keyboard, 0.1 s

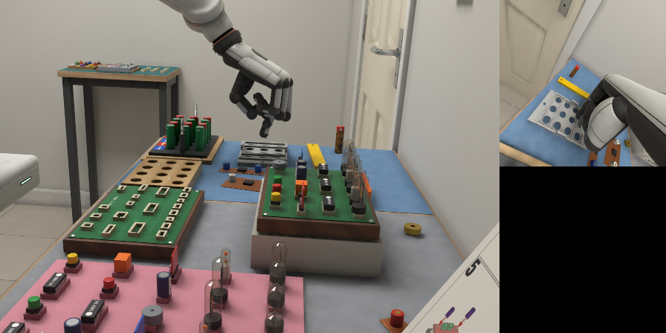R 41 273 1115, 1 100 0, 100 -1 -9, 0, tips 30 62 114, 25 66 176, 9 62 106, -14 57 94, -32 55 85. Base. Camera 338, 1 31 95, 100 -4 0

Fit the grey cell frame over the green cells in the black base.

> thumb -1 -1 13 index 0 8 2 middle -1 1 9
